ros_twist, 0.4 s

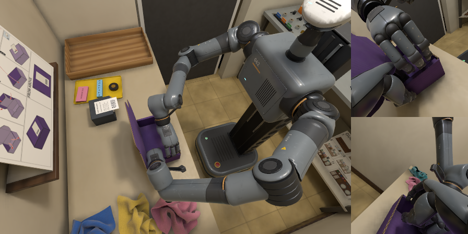R 524 90 87, -1 17 -99, -5 98 17, 31, tips 17 23 124, 26 70 124, 6 71 125, -15 71 120. L 599 123 37, 0 4 -100, -3 100 4, 11, tips 16 -32 124, 25 -59 125, 6 -59 124, -13 -56 121. Base. Camera 617 345 857, -17 -46 -87, -96 29 4

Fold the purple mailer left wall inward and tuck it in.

right_twist: {linear: {x: -0.001, y: 0.009, z: -0.011}, angular: {x: 0.00, y: 0.00, z: 0.00}}
right_gripper: {position: 0.032}
right_thumb: {thumb_x: 0.000, thumb_y: 0.000, thumb_z: 0.000}
right_index: {index_x: 0.000, index_y: 0.000, index_z: 0.000}
right_middle: {middle_x: 0.000, middle_y: 0.000, middle_z: 0.000}
right_ring: {ring_x: 0.000, ring_y: 0.000, ring_z: 0.000}
left_twist: {linear: {x: 0.000, y: 0.000, z: 0.000}, angular: {x: 0.00, y: 0.00, z: 0.00}}
left_gripper: {position: 0.009}
left_thumb: {thumb_x: 0.000, thumb_y: 0.000, thumb_z: 0.000}
left_index: {index_x: 0.000, index_y: 0.000, index_z: 0.000}
left_middle: {middle_x: 0.000, middle_y: 0.000, middle_z: 0.000}
left_ring: {ring_x: 0.000, ring_y: 0.000, ring_z: 0.000}
cmd_vel: {linear: {x: 0.000, y: 0.000}, angular: {z: 0.000}}
